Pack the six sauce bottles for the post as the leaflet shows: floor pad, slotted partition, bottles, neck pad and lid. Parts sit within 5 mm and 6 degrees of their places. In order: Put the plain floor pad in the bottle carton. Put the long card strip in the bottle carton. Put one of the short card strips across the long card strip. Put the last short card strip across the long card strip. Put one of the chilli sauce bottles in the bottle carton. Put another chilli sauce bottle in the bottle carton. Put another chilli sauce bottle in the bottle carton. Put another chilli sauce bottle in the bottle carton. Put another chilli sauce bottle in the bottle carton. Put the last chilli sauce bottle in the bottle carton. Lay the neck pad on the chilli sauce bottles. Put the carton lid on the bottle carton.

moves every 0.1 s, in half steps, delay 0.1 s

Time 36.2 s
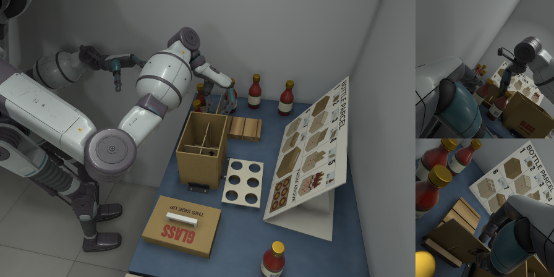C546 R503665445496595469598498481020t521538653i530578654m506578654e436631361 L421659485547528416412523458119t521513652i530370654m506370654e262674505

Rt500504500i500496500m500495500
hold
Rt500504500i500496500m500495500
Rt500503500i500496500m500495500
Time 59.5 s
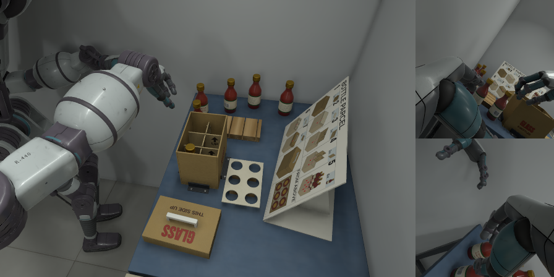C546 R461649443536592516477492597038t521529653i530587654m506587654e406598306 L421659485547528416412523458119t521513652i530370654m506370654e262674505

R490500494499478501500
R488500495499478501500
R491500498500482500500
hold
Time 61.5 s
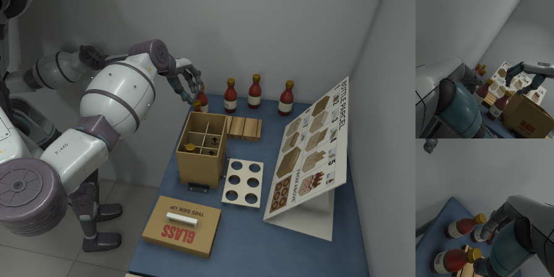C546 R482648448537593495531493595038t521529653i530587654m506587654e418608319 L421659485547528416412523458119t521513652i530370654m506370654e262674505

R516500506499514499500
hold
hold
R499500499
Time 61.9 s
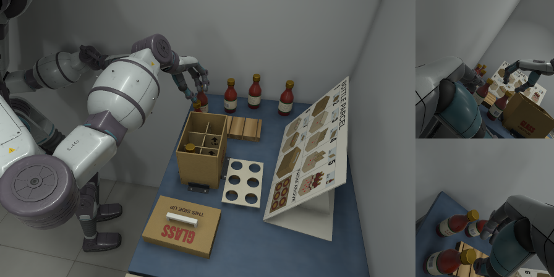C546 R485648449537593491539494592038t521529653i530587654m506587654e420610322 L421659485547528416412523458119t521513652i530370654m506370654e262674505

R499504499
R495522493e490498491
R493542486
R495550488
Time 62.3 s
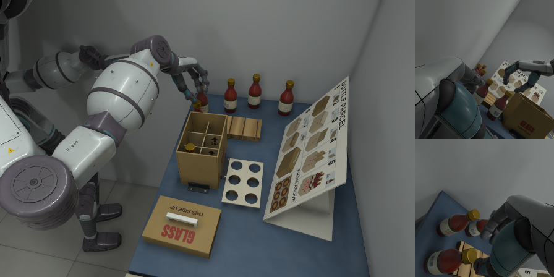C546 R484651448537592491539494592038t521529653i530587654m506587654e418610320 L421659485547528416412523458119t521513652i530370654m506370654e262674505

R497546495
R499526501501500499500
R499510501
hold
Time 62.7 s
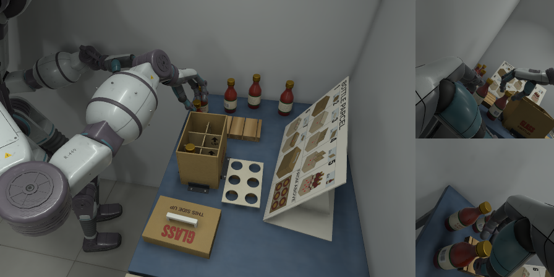C546 R484659447537592491539493592038t521529653i530587654m506587654e416613320 L421659485547528416412523458119t521513652i530370654m506370654e262674505

hold
R500500500t500503500i500499500m500499500
Rt500506500i500496500m500496500
hold
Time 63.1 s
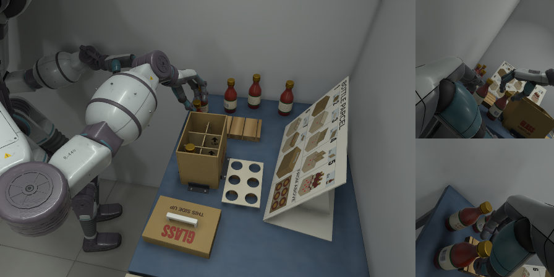C546 R484659447537592491539493592034t521531653i530586654m506586654e416613320 L421659485547528416412523458119t521513652i530370654m506370654e262674505

Rt500504500i500496500m500496500
Rt500499500i500496500m500496500
Ri500496500m500496500
Ri500496500m500496500
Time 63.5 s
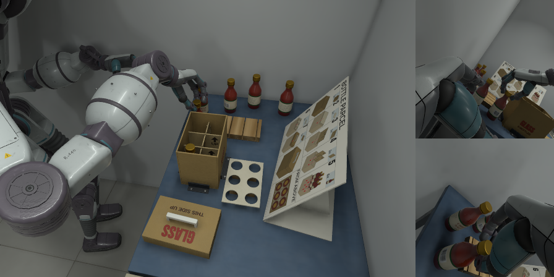C546 R484659447537592491539493592027t521533653i530580654m506580654e416613320 L421659485547528416412523458119t521513652i530370654m506370654e262674505

Ri500496500m500496500
Ri500496500m500496500
Ri500501500m500495500
Rm500495500
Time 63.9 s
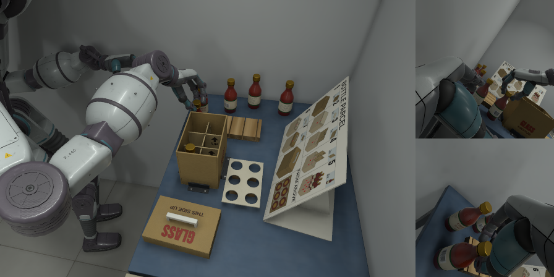C546 R484659447537592491539493592025t521532653i530578655m506575654e416613320 L421659485547528416412523458119t521513652i530370654m506370654e262674505

Rm500495500
Rm500498500
Rt501509499i499495499m500499499
Rt501514497i499491498m501498498
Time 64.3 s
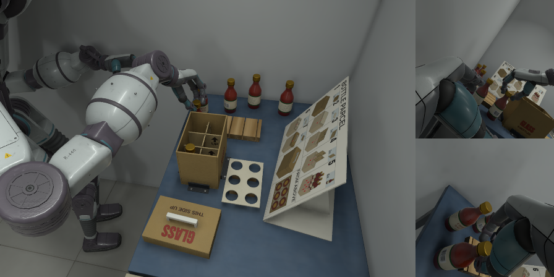C546 R484659447537592491539493592023t521533653i530579654m505573655e416613320 L421659485547528416412523458119t521513652i530370654m506370654e262674505

Rm501497498
R500498500t501514496i500491497m500495498
R500488500t501516496i500489497m500494498
R500474500t501517495i500488496
R500454500t502520494i500487495m501494497
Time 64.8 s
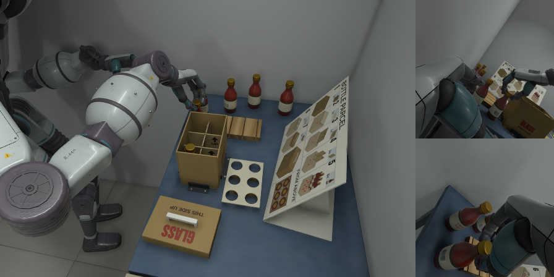C546 R484658447537592491539493592020t522535653i530578654m506572654e417612320 L421659485547528416412523458119t521513652i530370654m506370654e262674505

R499436501t502523493i499485495m501493497
R499418501t502525492i499484494m500492496
R499404501
R500398500e523456501
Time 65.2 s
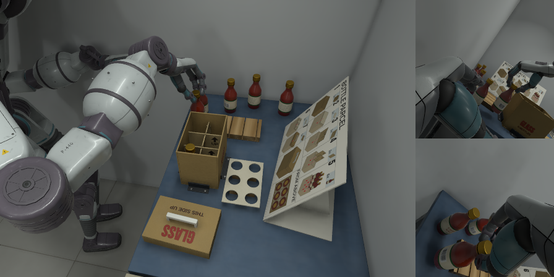C546 R484644447538592491539493592019t522536653i530578654m506572654e419606320 L421659485547528416412523458119t521513652i530370654m506370654e262674505

R500394500m501493497e524452503
R501394493
R503398487
R507412471
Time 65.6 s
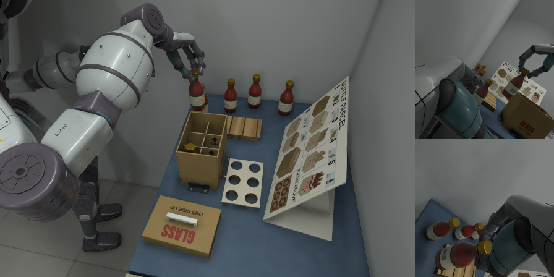C546 R484620446538592491539493592019t522536653i530578654m506572654e423597320 L421659485547528416412523458119t521513652i530370654m506370654e262674505

R512428457
R517448438
R522466424
R527486409
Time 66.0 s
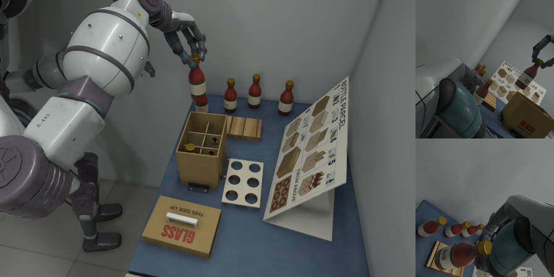C546 R487609437538592491539493592019t522536653i530578654m506572654e418590313 L421659485547528416412523458119t521513652i530370654m506370654e262674505

R528500402
R527508403e433470446
R526510411e438470453
R521508425
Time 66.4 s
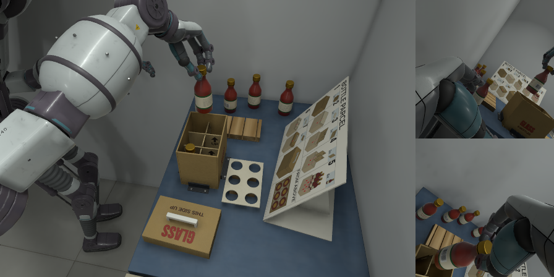C546 R493610417537592491539493592019t522536653i530578654m506572654e405585302 L421659485547528416412523458119t521513652i530370654m506370654e262674505

R518508441
R513504458
R508502473
R503502487
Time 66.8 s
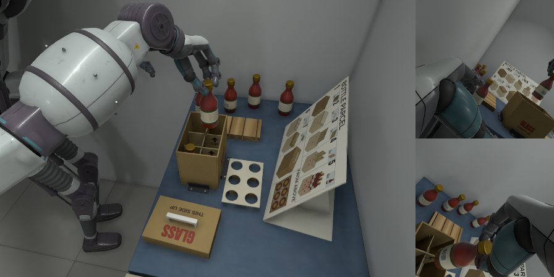C546 R496611406537592491539493592019t522536653i530578654m506572654e398582298 L421659485547528416412523458119t521513652i530370654m506370654e262674505

R500504497
hold
hold
hold
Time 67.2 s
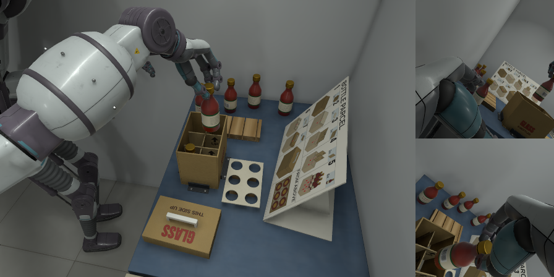C546 R497612405537592491539493592019t522536653i530578654m506572654e398582298 L421659485547528416412523458119t521513652i530370654m506370654e262674505

hold
R503522500499498501500
R506546500497498503500
R507560501
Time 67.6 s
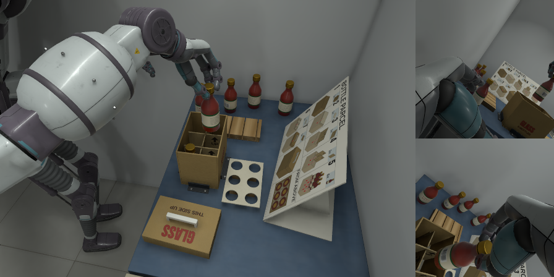C546 R497615405537593491538494592019t522536653i530578654m506572654e398584298 L421659485547528416412523458119t521513652i530370654m506370654e262674505

R508556499
R506554500500498500500
R501554499
R500558500500500500500
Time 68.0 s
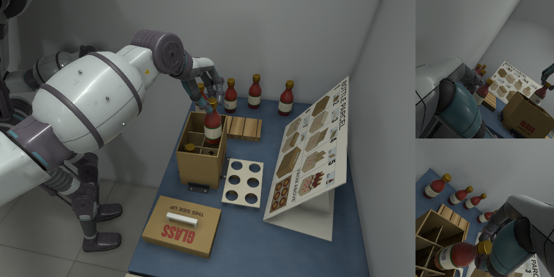C546 R498629405536593491538495593018t522536653i530578654m506572654e398587298 L421659485547528416412523458119t521513652i530370654m506370654e262674505

R500566500
R500576500
R500582500
R500580500500500497500e497516500
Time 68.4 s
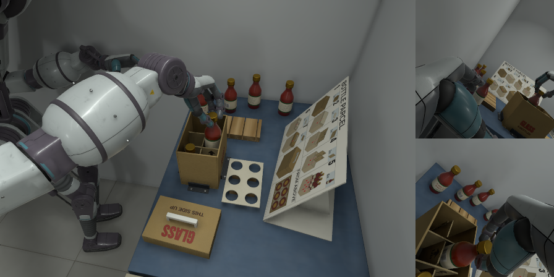C546 R499642405536593490538495592018t522536653i530578654m506572654e397591299 L421659485547528416412523458119t521513652i530370654m506370654e262674505

R497572500e499514501
R497554500e499512501
R499534501t501524492m500495498
R500518500
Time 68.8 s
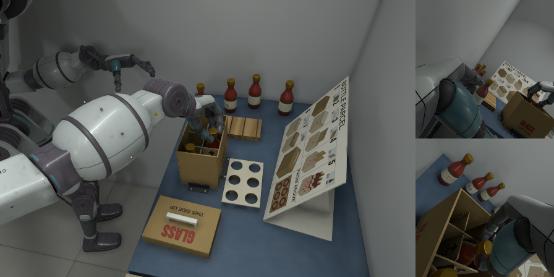C546 R498656405537592490538495592018t522536653i530577654m506572654e397593299 L421659485547528416412523458119t521513652i530370654m506370654e262674505

hold
R501500499
hold
R503500500t501518495i500487496
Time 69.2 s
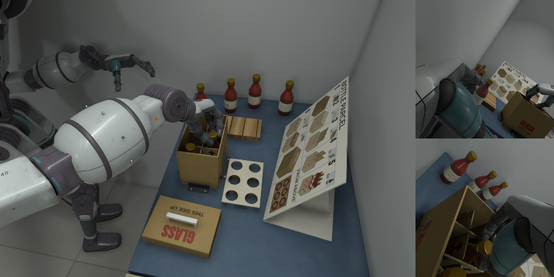C546 R498657405537592491538494593018t521536653i530578654m506572654e397594299 L421659485547528416412523458119t521513652i530370654m506370654e262674505

Rt500506499i500496499m500498500
Rt500499500i500501500m500501500
hold
Ri500501500m500502500
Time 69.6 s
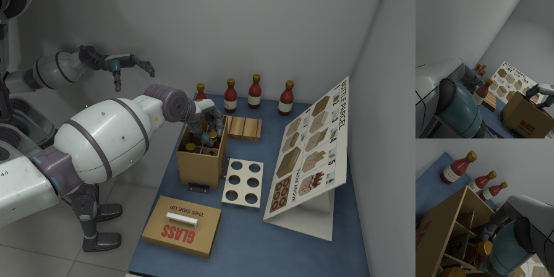C546 R498657405537592490538495593022t521533653i530579654m506572654e397594299 L421659485547528416412523458119t521513652i530370654m506370654e262674505

Rt500500499i500501500
Rt500498500i500503500m500505500
Rt500497500i500503500m500506500
Rt500498500
Rt500499500i499500500m499506501
R501496501t500502500i500499500
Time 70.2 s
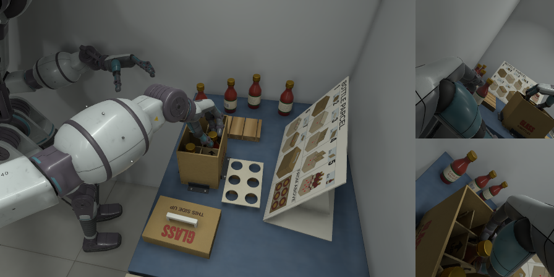C546 R498657405537592490538494592028t521531653i530582654m506575653e397594299 L421659485547528416412523458119t521513652i530370654m506370654e262674505

R501470501m499505502
R501444508500504500500
R497444537501516501500
R490464571501530501500
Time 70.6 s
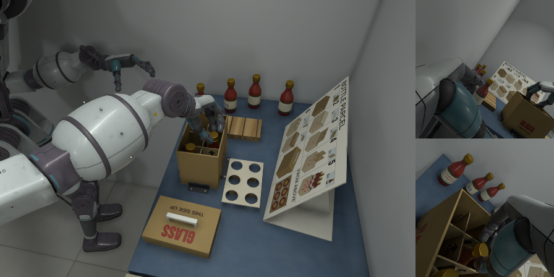C546 R498649407536593489542494591028t521533653i530581654m505580654e398593300 L421659485547528416412523458119t521513652i530370654m506370654e262674505

R487484593503536500500i500501500m500503500
R488492599504538498500m501503500
R485498599504540498500
R483498597503540497500i500501500e573566586
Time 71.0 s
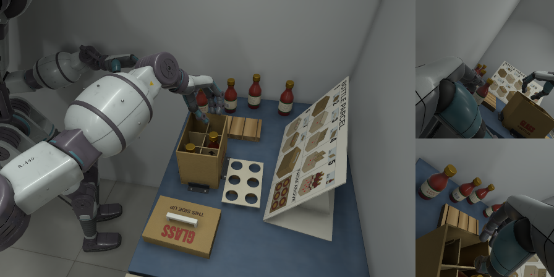C546 R495647424533593484561492579029t521533653i530582654m506583655e411606312 L421659485547528416412523458119t521513652i530370654m506370654e262674505

R485498596501540499500
R486498597501538499500
R485504599503538500500
R485502599503538497500
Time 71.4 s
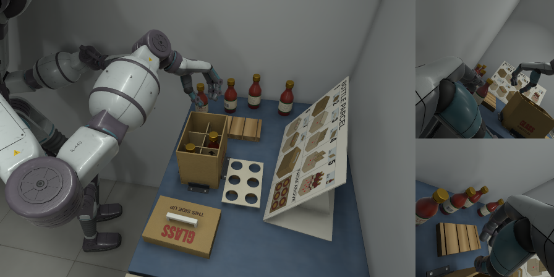C546 R492647443528594478580490559030t521533653i530583654m506583655e425619333 L421659485547528416412523458119t521513652i530370654m506370654e262674505

R485500596501540499500e562550632
R485502596501540499500e558542637
R485502596501538499500e548536639
R484508593501536499500e538534635
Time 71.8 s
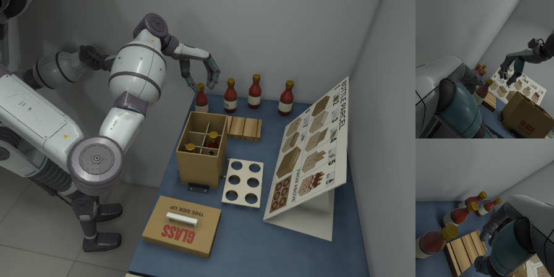C546 R489647462521594474593489534030t521533653i530583654m506583655e436629360 L421659485547528416412523458119t521513652i530370654m506370654e262674505

R488502577501530499500
R491504559500524500500
R495502530
hold
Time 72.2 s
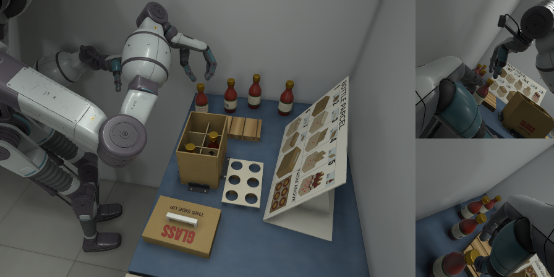C546 R486648477516595472598488515030t521533653i530583654m506583655e440632378 L421659485547528416412523458119t521513652i530370654m506370654e262674505

R499500499
hold
R500502500t500498500i500503500m500502500
R502514489t500496500i500505500m500504500
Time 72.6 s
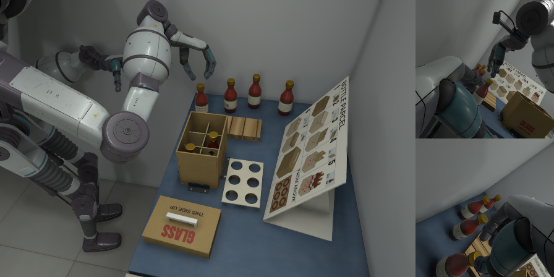C546 R486648477516594471598488514030t521533653i530583654m506583655e440632378 L421659485547528416412523458119t521513652i530370654m506370654e262674505

R503526476500502500500m500504500
R501534474
R502536483
R501536493
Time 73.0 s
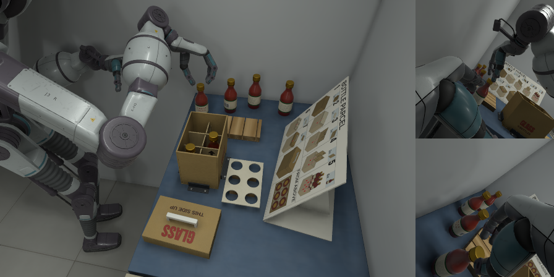C546 R486653473516594471598488514038t521529653i530588654m506587655e437635374 L421659485547528416412523458119t521513652i530370654m506370654e262674505

R501532499e494506489
R500518500
hold
hold
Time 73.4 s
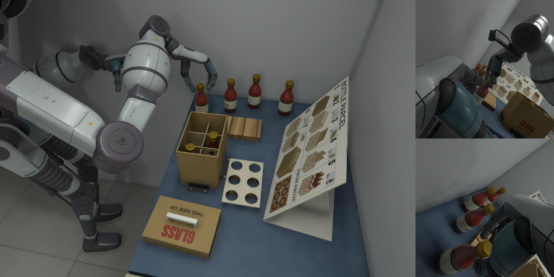C546 R487659473516594471598488514038t521529653i530588654m506587655e436636372 L421659485547528416412523458119t521513652i530370654m506370654e262674505

hold
Rt500502500i500499500m500498500
Rt500505500i500496500m500495500
Rm500495500
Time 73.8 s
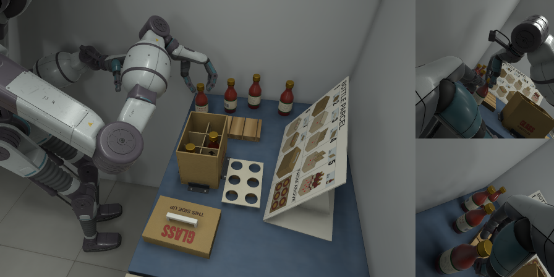C546 R487659472516594471598488514035t521531653i530586654m506585655e436636372 L421659485547528416412523458119t521513652i530370654m506370654e262674505

Rt500504500i500496500m500495499
Rt500503500i500496500m500495499
Rt500503500i500496500m500495500
Rt500498500i500496500
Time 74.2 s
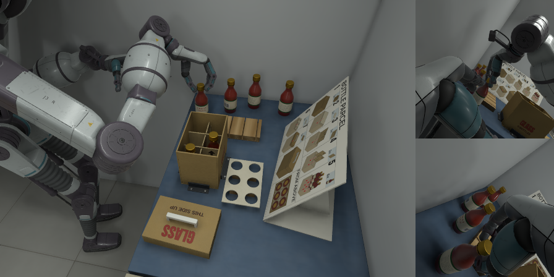C546 R486659472516594471598488514025t521535653i530581654m506579654e436636372 L421659485547528416412523458119t521513652i530370654m506370654e262674505

Ri500496500m500496500
Ri500501500m500495500
Rm500495500
Rm500496500
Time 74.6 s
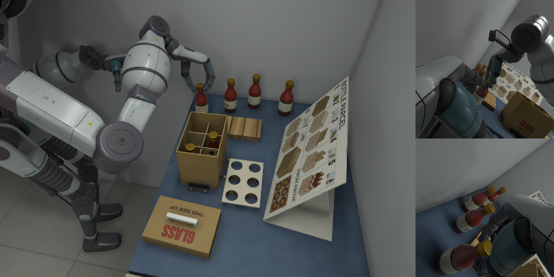C546 R487659472516594471598488514025t521532653i530581654m506573655e436636372 L421659485547528416412523458119t521513652i530370654m506370654e262674505

Rt500501500i499500500m499500500
Rt501509499i500495499m500499499
Rt501513497i500492498m500497498
R500498500
R501488499t501512497i500492498m500496498
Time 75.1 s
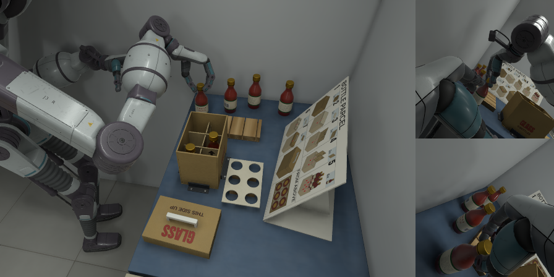C546 R486659472515594471598488514020t522536653i530579654m506573654e436636372 L421659485547528416412523458119t521513652i530370654m506370654e262674505

R502476494t501514496i499490497m501495498
R505460486t501517496i499488497m501494498
R506446476t502520494i499487496
R508430464t502522493i500485495m500493497
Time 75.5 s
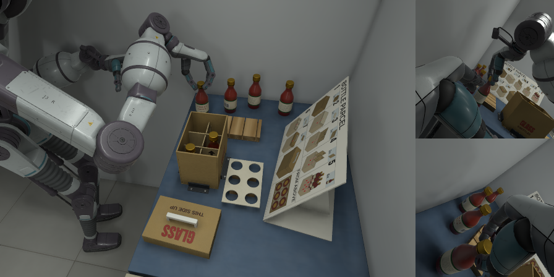C546 R488652470516594471598488514019t522536653i530579654m506572654e438633371 L421659485547528416412523458119t521513652i530370654m506370654e262674505

R509422454t502523493i500484495e512462465
R511418446t502525492i500482494m500491496e512456457
R515416438500500500500e507456453
R514418435e506458451
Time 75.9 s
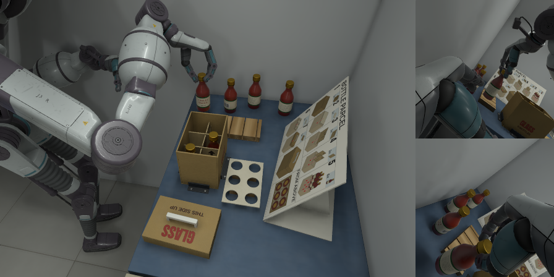C546 R489638461516594471598488514018t522537653i531578654m505571654e439625362 L421659485547528416412523458119t521513652i530370654m506370654e262674505

R514416435
R514418435
R517418432
R517428427
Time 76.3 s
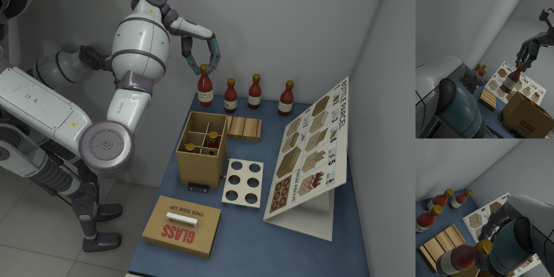C546 R493621447516595472598487514017t522537653i531578654m505570653e440617353 L421659485547528416412523458119t521513652i530370654m506370654e262674505

R518440422500498500500e485460439
R519456418e475466432
R519472418e467474431
R517488427e464484438
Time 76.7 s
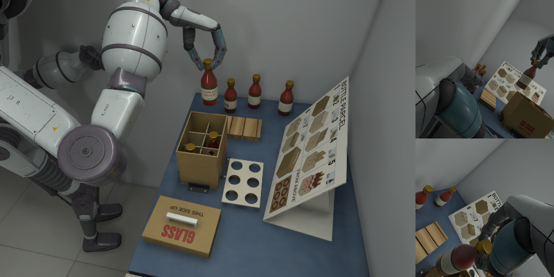C546 R497610431516595472598488515017t522537653i531578654m505570653e435610339 L421659485547528416412523458119t521513652i530370654m506370654e262674505

R515498438e467488447
R511502454m501493498
R507508468
R503506484
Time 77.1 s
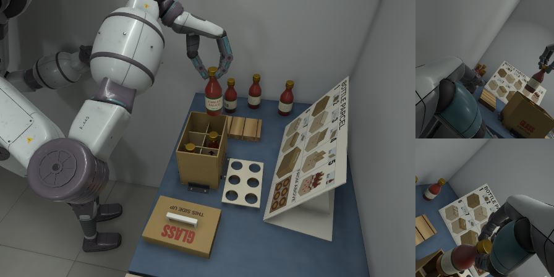C546 R500610419516595472598488515017t522537653i531578654m505570654e429609330 L421659485547528416412523458119t521513652i530370654m506370654e262674505

R500506494
R500502500
hold
hold
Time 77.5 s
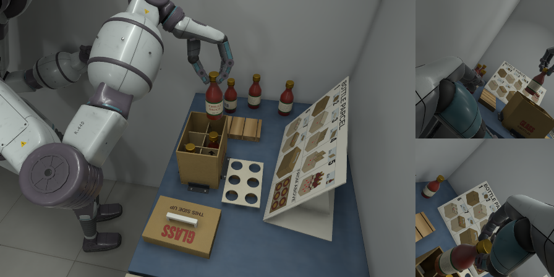C546 R500611417516595472598488515017t522537653i531578654m505570654e428609330 L421659485547528416412523458119t521513652i530370654m506370654e262674505

hold
R497518503501502499500
R498540506503502497500
R499556507
